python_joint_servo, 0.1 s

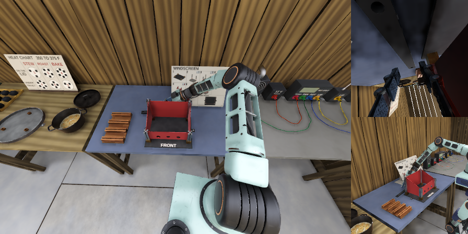R joints 3 73 27 75 40 50 -127, 534 364 50, -21 80 -56, -97 -25 0, 46. Torso joints 402. Head 11 54. Camera -8 149 729, 58 11 -81, 19 -98 0
arm.servo_j([0.048, 1.278, 0.477, 1.309, 0.692, 0.869, -2.223])
arm.gripper.move(0.046)
torso.move(0.402)
head.move(0.192, 0.944)

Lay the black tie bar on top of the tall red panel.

arm.servo_j([0.045, 1.296, 0.476, 1.294, 0.689, 0.869, -2.226])
